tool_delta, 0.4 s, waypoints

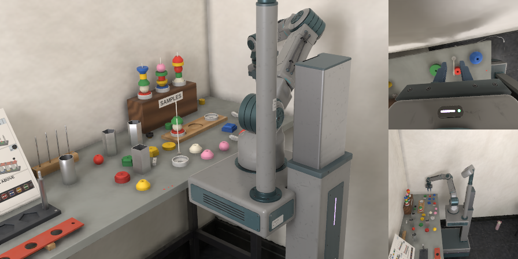R 261 692 2030, 13 99 11, 68 -1 -73, 32. Base. Camera 789, -2 39 92, 100 5 0

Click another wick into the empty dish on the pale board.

R498500506500500500500 B500500500
